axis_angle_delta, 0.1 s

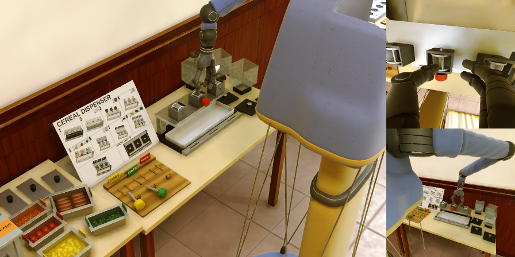R 695 -241 219, -1 12 -99, 1 -99 -12, 50, tips 0 -37 176, 15 35 178, -15 35 178. Base. Camera -559 1402 1522, 50 -62 -60, -78 -63 1

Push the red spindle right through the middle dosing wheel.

position: 0.5 -0.2 -1.3; rotation: -0.62 -0.78 0.08 0.2; gripper: 5.0; thumb: 0.0 0.0 0.0; index: 0.0 -0.1 0.0; middle: 0.0 0.1 0.0
base: 0.0 0.0 0.0
